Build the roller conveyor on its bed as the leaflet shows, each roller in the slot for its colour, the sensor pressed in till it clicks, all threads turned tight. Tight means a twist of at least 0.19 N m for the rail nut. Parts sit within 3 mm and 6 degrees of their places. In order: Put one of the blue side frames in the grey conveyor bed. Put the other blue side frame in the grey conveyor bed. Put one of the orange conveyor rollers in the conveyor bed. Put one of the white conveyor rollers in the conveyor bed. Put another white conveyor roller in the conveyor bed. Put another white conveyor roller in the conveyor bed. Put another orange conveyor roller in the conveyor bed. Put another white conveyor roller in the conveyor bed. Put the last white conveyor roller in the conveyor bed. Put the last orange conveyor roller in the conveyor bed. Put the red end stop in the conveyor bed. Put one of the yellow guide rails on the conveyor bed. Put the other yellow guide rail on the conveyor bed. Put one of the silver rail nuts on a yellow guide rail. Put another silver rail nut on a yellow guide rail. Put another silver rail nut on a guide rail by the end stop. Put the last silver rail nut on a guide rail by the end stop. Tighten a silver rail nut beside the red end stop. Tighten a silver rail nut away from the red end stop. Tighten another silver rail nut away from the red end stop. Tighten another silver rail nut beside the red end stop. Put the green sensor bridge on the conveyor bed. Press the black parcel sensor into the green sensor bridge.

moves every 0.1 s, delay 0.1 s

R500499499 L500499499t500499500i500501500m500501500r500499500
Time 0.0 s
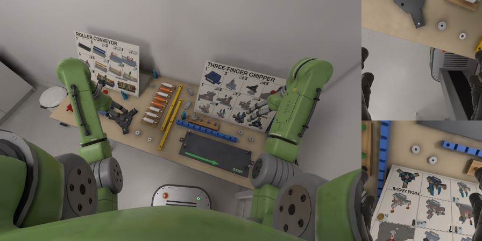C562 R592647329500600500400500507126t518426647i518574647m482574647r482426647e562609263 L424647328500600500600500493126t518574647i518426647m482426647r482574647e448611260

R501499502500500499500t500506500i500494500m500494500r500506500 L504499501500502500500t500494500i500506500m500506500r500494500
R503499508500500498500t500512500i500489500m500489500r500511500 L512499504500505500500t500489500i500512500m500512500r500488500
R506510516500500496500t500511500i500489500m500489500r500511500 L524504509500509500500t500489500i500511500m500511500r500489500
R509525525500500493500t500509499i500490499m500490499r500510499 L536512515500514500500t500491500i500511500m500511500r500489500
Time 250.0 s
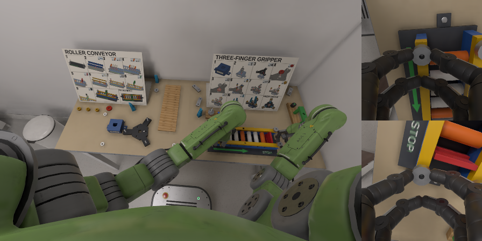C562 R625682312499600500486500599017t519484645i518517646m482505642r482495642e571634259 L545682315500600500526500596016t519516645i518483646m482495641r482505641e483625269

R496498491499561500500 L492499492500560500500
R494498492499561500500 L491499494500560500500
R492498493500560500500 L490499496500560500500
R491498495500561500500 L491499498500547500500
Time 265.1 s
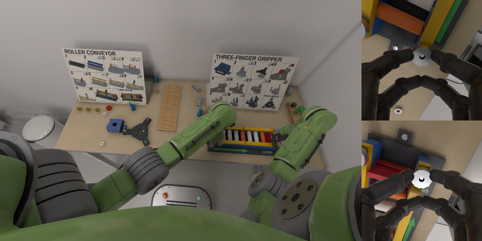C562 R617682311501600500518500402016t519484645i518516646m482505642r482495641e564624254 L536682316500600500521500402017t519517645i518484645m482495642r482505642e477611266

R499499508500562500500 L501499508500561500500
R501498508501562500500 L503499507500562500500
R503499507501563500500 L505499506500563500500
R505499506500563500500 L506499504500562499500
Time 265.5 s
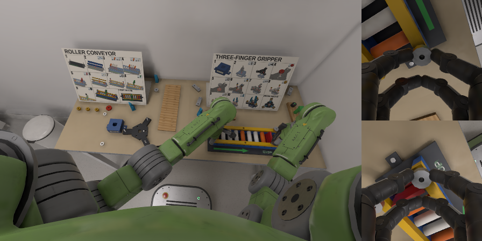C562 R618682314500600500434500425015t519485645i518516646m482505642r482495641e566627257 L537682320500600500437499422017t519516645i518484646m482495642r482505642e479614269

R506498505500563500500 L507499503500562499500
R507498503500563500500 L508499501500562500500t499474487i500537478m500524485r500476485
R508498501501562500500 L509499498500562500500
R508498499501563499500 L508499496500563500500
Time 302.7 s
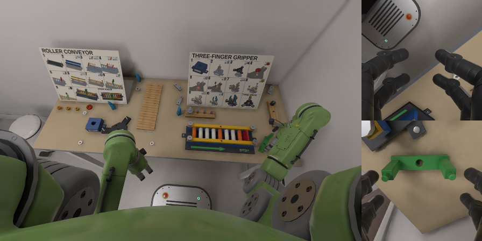C562 R615683315500600500556500583105t518439647i518561647m482561647r482439647e567639258 L460666280500600500433500574031t518524646i518476646m482477646r482523646e444622207

R499507498
R498515497
R499520497
R500519498
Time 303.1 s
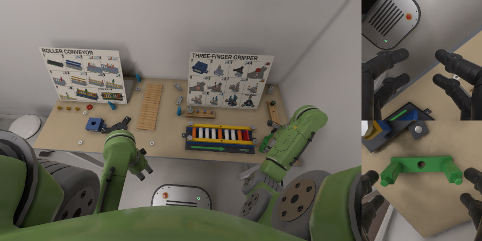C562 R615687315500600500556500583105t518439647i518561647m482561647r482439647e566640257 L460666280500600500433500574031t518524646i518476646m482477646r482523646e444622207

R499517499
R499513499
R499507500
hold
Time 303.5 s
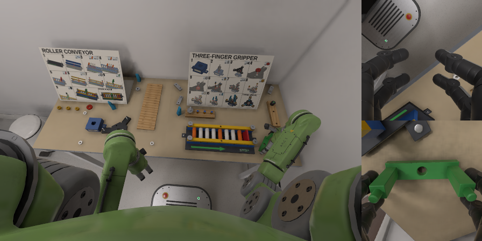C562 R615694314500600500556500583105t518439647i518561647m482561647r482439647e566641256 L460666280500600500433500574031t518524646i518476646m482477646r482523646e444622207

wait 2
Rt500508500i500495500m500495500r500506500
R500500499i500490500m500489500r500511500
Ri500490500r500510500
Rt500501500i500496500m500496500r500505500
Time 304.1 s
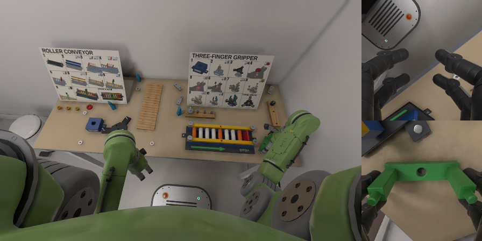C562 R615694315500600500556500583094t518445647i518556647m482556647r482445647e566642256 L460666280500600500433500574031t518524646i518476646m482477646r482523646e444622207

Rt500499500i500496500m500497500r500504500
Rt500508501i500485500m500486500r500514500
Rt500516501i500474499m500475498r500525498
Rt500520500i500473498m500475497r500525497
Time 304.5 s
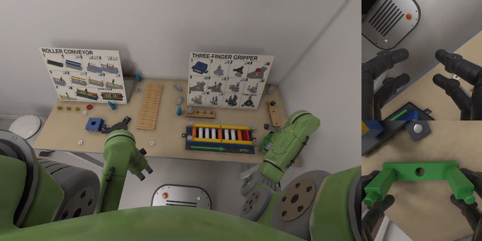C562 R615694315500600500556500583090t518445647i518551647m482543647r482458647e566641256 L460666280500600500433500574031t518524646i518476646m482477646r482523646e444622207

R499494499t500518500i500472497m500483497r500517497
R499484499t500517499i500478498m500498500r500502500
R499472501t500513500i500483499m500508502r500492502
R498462503500499499500t500510500i500485500m500512502r500488502
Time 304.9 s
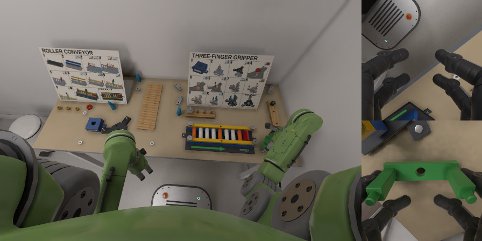C562 R615690314500600500556500583088t518448647i518552646m482525645r482476645e566641256 L460666280500600500433500574031t518524646i518476646m482477646r482523646e444622207

R495456510500496499500t500507500i500486500m500511501r500489501
R490454519501492500500t500506500i500487500m500508500r500492500
R484456530502487500500t500506500i500489500m500506500r500494500
R478459539503483499500t500505500i500490500m500505500r500495500
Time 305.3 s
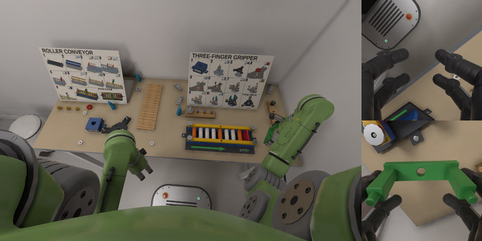C562 R612672320501600502549498587090t518447646i518553646m482537646r482463646e567637260 L460666280500600500433500574031t518524646i518476646m482477646r482523646e444622207

R472463544505480498500i500491500
R468467546506479497500m500503500r500497500
R464470545507478496500t500505501
R460472542509477495500t500504501i500492501r500498501
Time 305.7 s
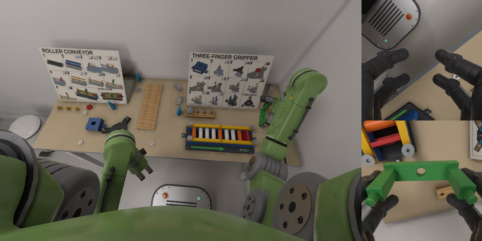C562 R600658339503600509522490597090t518447646i518553646m482542646r482459646e567629270 L460666280500600500433500574031t518524646i518476646m482477646r482523646e444622207

R455473537511477494500m500502501
R451475530513478493500i500492500
R449477521517479492500m500501500
R446482511520480491500
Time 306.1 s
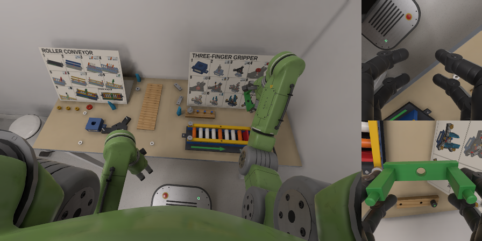C562 R584648353507597524492477597090t518446646i518553647m482544647r482457647e561629275 L460666280500600500433500574031t518524646i518476646m482477646r482523646e444622206

R449488503523481489500
R456494497525482488500
R466502494527483486500
R475510493529485485500
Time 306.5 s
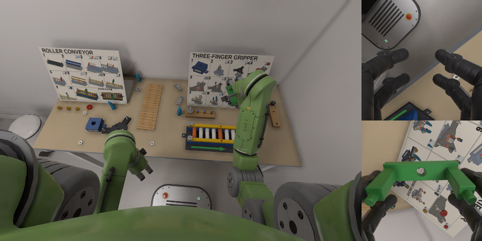C562 R561642356511580559458450575090t518446646i518552646m482544646r482457647e553639262 L460666280500600500433500574031t518524646i518476646m482477646r482523646e444622207

R483516492530487484500
R490519492529488483500
R495519493527490484500
R499517494522493487500
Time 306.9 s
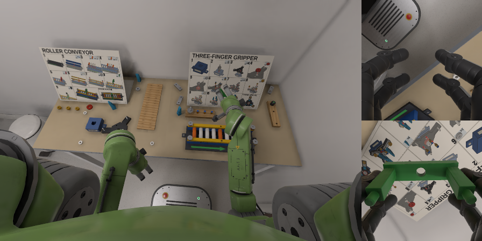C562 R555648355512547587433439542090t518446646i518552646m482544646r482457647e552646232 L460666280500600500433500574031t518524646i518476646m482477646r482523646e444622207

R500514496515496491500
R500508498
R500504499502500498500
R501501500
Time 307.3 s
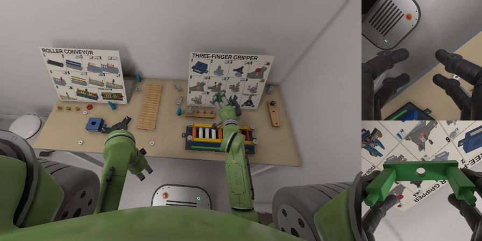C562 R554651354512530595425440528090t518446646i518552646m482544646r482457647e553644219 L460666280500600500433500574031t518524646i518476646m482477646r482523646e444622207

hold
hold
hold
R501500500
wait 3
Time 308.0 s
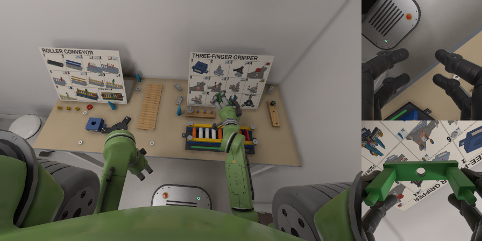C562 R554652354512529595425441528090t518446646i518552646m482544646r482457647e553644219 L460666280500600500433500574031t518524646i518476646m482477646r482523646e444622207

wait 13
R500499502501499499500
R500498505502498496500
R500496509503497493500
R499493513505496489500
R498491517507494486500
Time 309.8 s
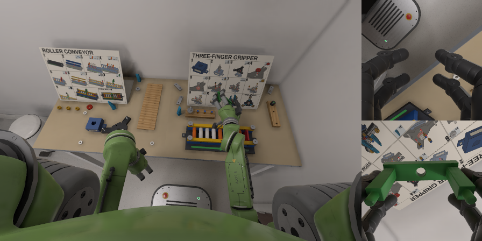C562 R554651356511526596421444525090t518446646i518552646m482544646r482457647e553645220 L460666280500600500433500574031t518524646i518476646m482477646r482523646e444622207

R496490519508493483500
R493487522510491479500
R490485524512490475500
R488483524514490473500
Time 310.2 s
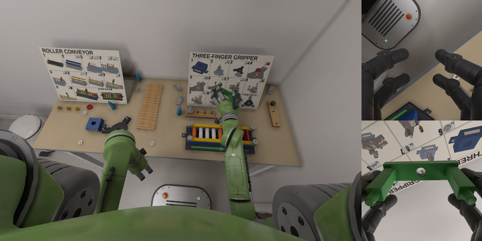C562 R552646364506513599407463510090t518446646i518552646m482544646r482457647e552646226 L460666280500600500433500574031t518524646i518476646m482477646r482523646e444622207

R486482523515490473500
R486483520515490474500
R487485517515490474500e499488523 Le500510502
R484486514514490474500e500506521
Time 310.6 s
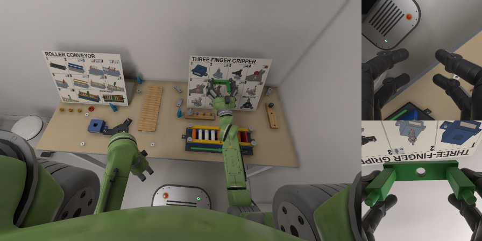C562 R547645374496490599400501496090t518446646i518552646m482544646r482457647e551646235 L460672280500600500433500574031t518524646i518476646m482477646r482523646e444625206

R485486513515492475500e501514521
R486483511517494476500 Le500498500
R486487508517495476500
R485489506517495476500
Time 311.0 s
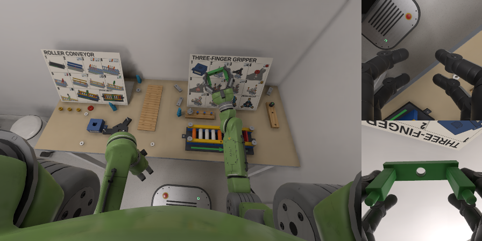C562 R540634380477474594409539489090t518446646i518552646m482544646r482457647e552645244 L460669280500600500433500574031t518524646i518476646m482477646r482523646e444626207

R484491504517495476500
R484494502517495476500
R484496501517494476500
R484499499518494477500
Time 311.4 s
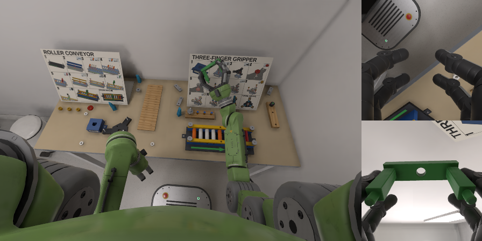C562 R533630381460462583428570497090t518446646i518552646m482544646r482457647e552645253 L460668280500600500433500574031t518524646i518476646m482477646r482523646e444625207

R484501497518494477500
R484503496518494477500
R485505495518494477500
R486509493518493477500
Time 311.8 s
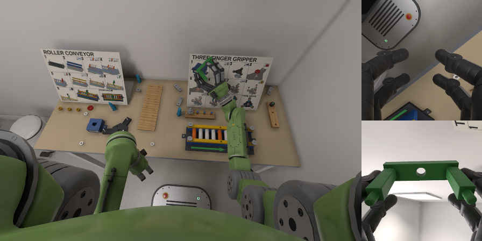C562 R525631380440459569455588513090t518446646i518552646m482544646r482457647e554643261 L460668280500600500433500574031t518524646i518476646m482477646r482523646e444625207

R486511491519492477500
R488514489519491478500e507497521
R490517487518490479500
R492518486517490480500
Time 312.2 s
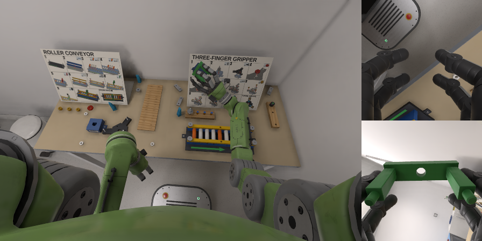C562 R519635376421465551482592536090t518446646i518552646m482544646r482457647e556641270 L460668280500600500433500574031t518524646i518476646m482477646r482523646e444625207

R494518485517489480500
R497520484516489482500
R499519484516489484500
R500516485514490486500
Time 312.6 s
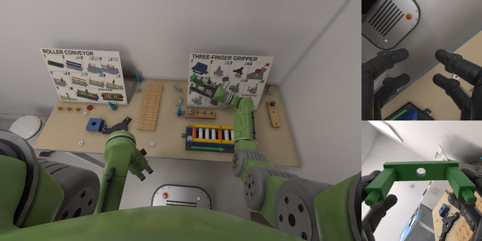C562 R517642370409477533498584554090t518446646i518552646m482544646r482457647e559637277 L460667280500600500433500574031t518524646i518476646m482477646r482523646e444624207

R502514487511491488500
R502511490508493491500
R502508492506494494500
R502505494505496496500
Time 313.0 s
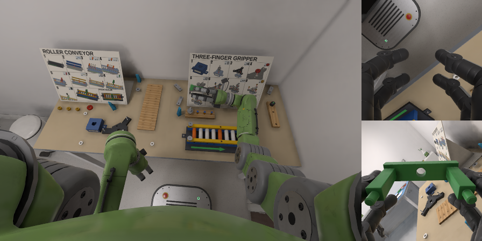C562 R517650364402490516505571570090t518446646i518552646m482544646r482457647e561635281 L460667280500600500433500574031t518524646i518476646m482477646r482523646e444624207

R501503496503497497500
R500502497
R500500498
hold
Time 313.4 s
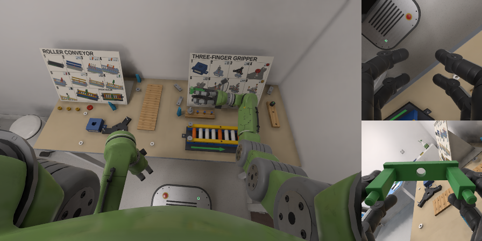C562 R517652362401494512505568573090t518446646i518552646m482544646r482457647e562634283 L460667280500600500433500574031t518524646i518476646m482477646r482523646e444624207

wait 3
R499499499
R499498499
hold
hold
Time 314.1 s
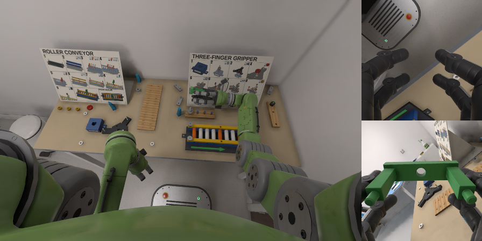C562 R517652362401494512505568573090t518446646i518552646m482544646r482457647e562634283 L460667280500600500433500574031t518524646i518476646m482477646r482523646e444624207

hold
L506495506499498498500t500501500i500499500m500499500r500501500
L513490515499496495500
L522488527497492491500
L530489537496489487500
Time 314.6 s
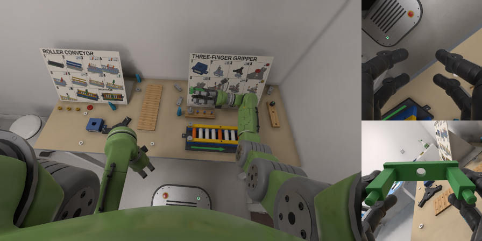C562 R517652362401494512505568573090t518446646i518552646m482544646r482457647e562634283 L463665283503600499431503572033t518524646i518476646m482476646r482524646e445624211

L535490544495486485500
L537491547494485484500
L536492548493484483500
L534492548492484483500
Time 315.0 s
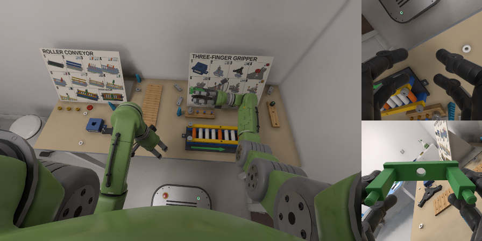C562 R517652362401494512505568573090t518446646i518552646m482544646r482457647e562634283 L477662300523597493421522558033t518525646i518475646m482476646r482524646e450622231

L533492548491483482500
L530492548490481481500e505502547
L525492547489480480500e503503544
Re500500501 L519492545487480480500e500503540
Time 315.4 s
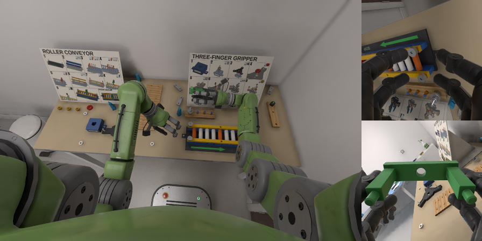C562 R517652362401494512505568573090t518446646i518552646m482544646r482457647e562634282 L491658320548587489419549533033t518525646i518475646m482476646r482524646e453620252

L513492542485479479500
L507492540483479478500
L502492538480481477500
L500492537479483477500
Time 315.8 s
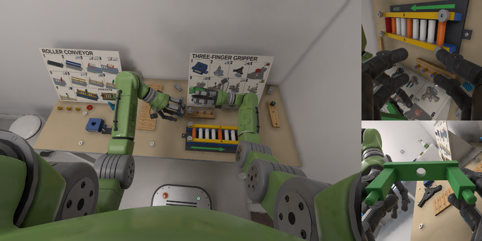C562 R517652362401494512505568573090t518446646i518552646m482544646r482457647e562634282 L498654338574566489433574497033t518525646i518475646m482476646r482524646e452620268

L499493537477485477500
L499494538475488477500
L500494537475491477500
Re500498502 L500494535477493479500e492492548
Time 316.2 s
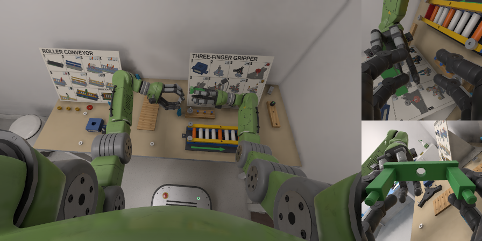C562 R517651362401494512505568573090t518446646i518552646m482544646r482457647e562634282 L499650354593534488464584459033t518525646i518475646m482476646r482524646e448617285

Re500497502 L500495528481496483500e494495541
R500499498e501496502 L500496519486498488500e496497531
Re501497503 L501498509493498494500
L501499502498498498500
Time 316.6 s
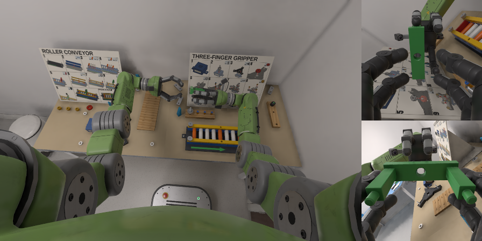C562 R517652361401494512505568573090t518446646i518552646m482544646r482457647e562634281 L499648365599506488487575435033t518525646i518475646m482476646r482524646e446614302

L500499498500499500500
L500499498
L501500499
L506500499
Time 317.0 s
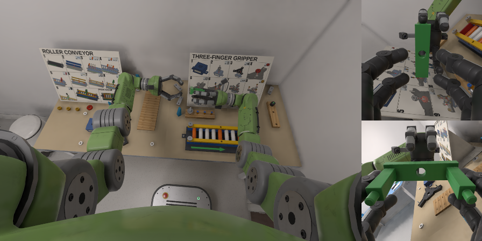C562 R517652361401494512505568573090t518446646i518552646m482544646r482457647e562634282 L499648367599504489490574433033t518525646i518475646m482476646r482524646e446615303

L511500498499499500500
L514501497
L514501496
L512500497
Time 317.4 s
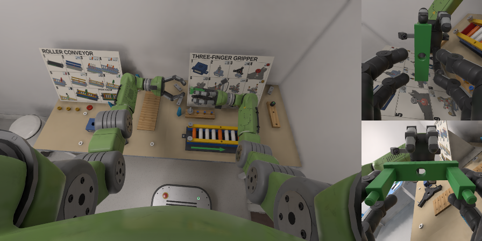C562 R517652361401494512505568573090t518446646i518552646m482544646r482457647e562634282 L503648366599504490490573433033t518525646i518475646m482476646r482524646e447616301

L510499498499500500500
L510499498
L510500497
L510500497
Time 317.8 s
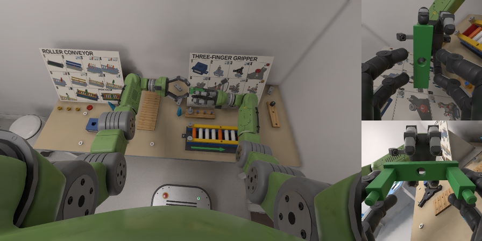C562 R517652362401494512505568573090t518446646i518552646m482544646r482457647e562634282 L507648366599504489490573432033t518525646i518475646m482476646r482524646e449617301

L509500497
hold
L502499498
hold
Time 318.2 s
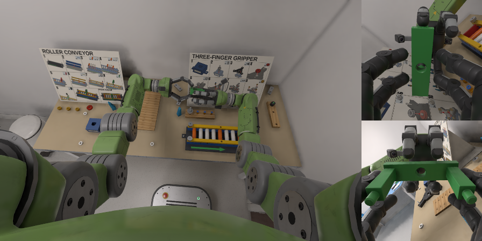C562 R517652361401494512505568573090t518446646i518552646m482544646r482457647e562634282 L511649365599504489490572432033t518525646i518475646m482476646r482524646e451617300

hold
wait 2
L500498498
hold
L500498498
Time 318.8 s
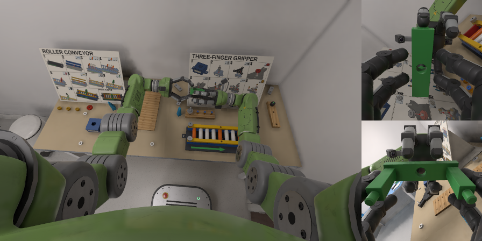C562 R517652361401494512505568573090t518446646i518552646m482544646r482457647e562634282 L511648365599504489490573432033t518525646i518475646m482476646r482524646e451617300

hold
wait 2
Lt500495500i500505500m500505500r500495500
Lt500490500i500510500m500510500r500490500
Lt500497499i500504499m500504499r500496499
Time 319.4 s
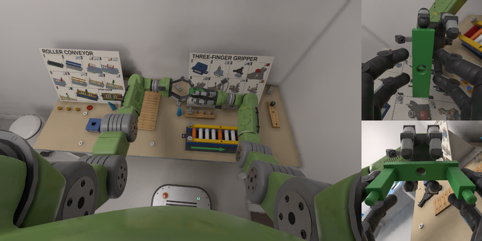C562 R517652361401494512505568573090t518446646i518552646m482544646r482457647e562634282 L511648365599504489490573432028t518522646i518478646m482478646r482522646e451617300

Lt500492497i500512496m500512496r500487496
Lt500486494i500520492m500521491r500480491
Lt500483493i500523490m500524489r500476489
Lm500523490
hold
Lr500477490
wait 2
Rt500502500i500496500
Rt500499500i500500501
Ri500501500m500501500r500499500
Rt500498500i500501500m500502500r500498500
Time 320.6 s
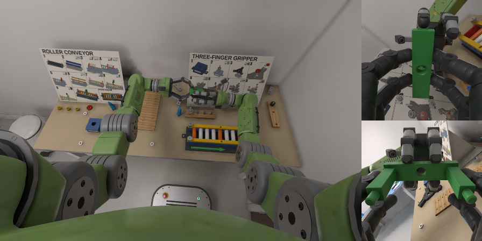C562 R517652361401494512504568573092t518445646i518553646m482544646r482457647e562634282 L512648365599504489490573432018t518517645i518483645m482483645r482517645e451617300

Rt500498500i500502500m500503500r500497500
Rt500497500i500503500m500504500r500496500
Rt500494500i500507500m500513500r500487500
Rt500494500i500509500m500515500r500484500
Rt500497500i500505500m500511500
Ri500501500
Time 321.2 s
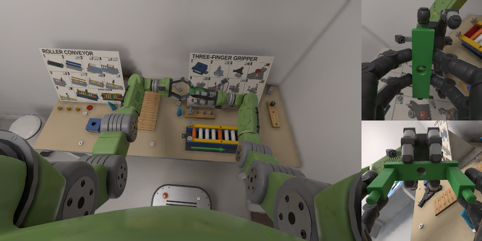C562 R517652361401494512505568573109t518438647i518562647m482558647r482442647e562634282 L511648365599504489490573432018t518517645i518483645m482483645r482517645e451617300

Rt500501500i500498500
hold
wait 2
R508500498
R516500497
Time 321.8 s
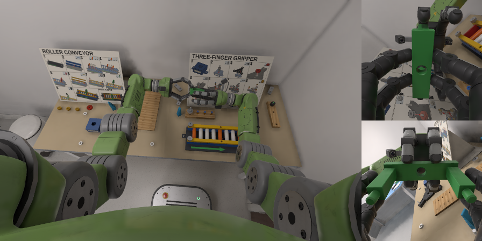C562 R517652361401494512504568573106t518439647i518561647m482561647r482439647e562634282 L511648365599504489490573432018t518517645i518483645m482483645r482517645e451617300

R520500496
R519500496
R519500496
R518501497
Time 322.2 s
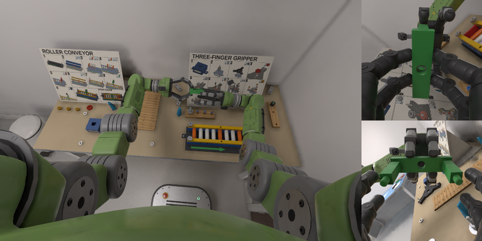C562 R525652361401494512505568573106t518439647i518561647m482561647r482439647e565633282 L511648365599504489490573432018t518517645i518483645m482483645r482517645e451617300

R511500497
R504499498
hold
hold
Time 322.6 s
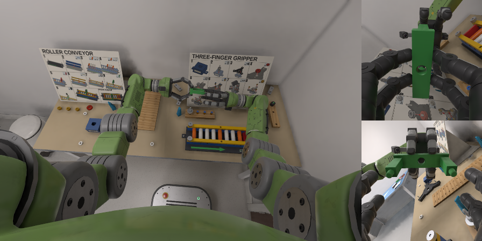C562 R530653360401494512505568573106t518439647i518561647m482561647r482439647e567632283 L511648365599504489490573432018t518517645i518483645m482483645r482517645e451617300

R504498495501500495500t500503500i500497500m500498500r500501500
R509498490503499489500t500509500i500491500m500492500r500507500
R515504482504498481500t500512500i500488500m500489500r500511500
R518512476505497474500t500509500i500488500m500489500r500511500
